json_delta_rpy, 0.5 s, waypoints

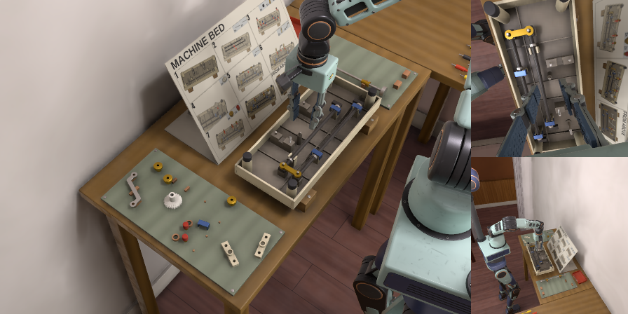R 359 -183 132, 0 -1 -100, 99 -17 0, 39. Base. Camera 160 663 1093, 25 -56 -79, -92 -40 -1

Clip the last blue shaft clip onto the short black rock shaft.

{"arm": {"position": {"x": 78.9, "y": 176.0, "z": 0.0}, "rotation": {"roll": 0.2, "pitch": -0.1, "yaw": 5.9}}, "base": {"forward": -0.2, "left": -0.2, "turn_left": 0.0}}
